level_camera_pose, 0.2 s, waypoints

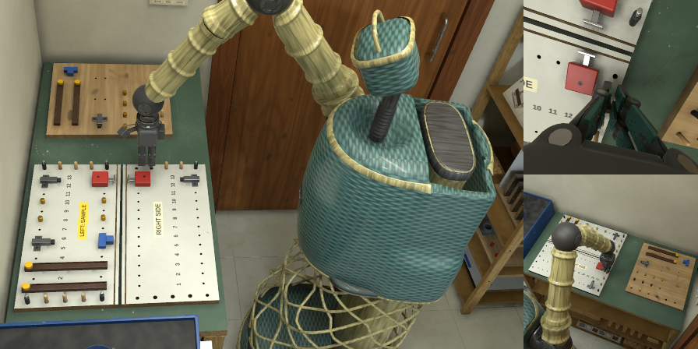R -152 1412 1364, -1 100 0, -14 0 99, 8. Base. Camera 1472, 10 72 69, 99 -14 0
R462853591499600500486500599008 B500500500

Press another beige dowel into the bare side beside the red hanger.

R462854591499600500486500599000
